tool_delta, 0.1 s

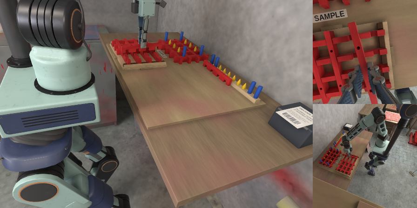R -35 308 881, 1 100 -1, 46 -2 -89, 13. Base. Camera 1273, 6 59 80, 100 -10 0

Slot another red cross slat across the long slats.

R499482503501501509487
